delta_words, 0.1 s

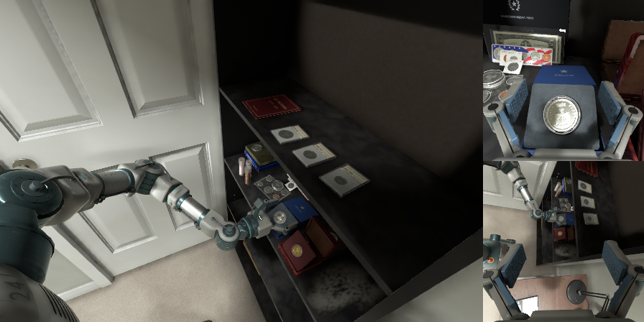R 35 54 11, 0 63 78, 84 -42 34, 96. L 152 622 433, 88 12 47, 47 0 -88, 90. Base. Camera 1437, 0 67 74, 100 0 0

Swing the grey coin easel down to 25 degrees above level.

R right 0 tipaway 0 L left 5 up 3 near 3 tipaway 0 open 6 B500500500
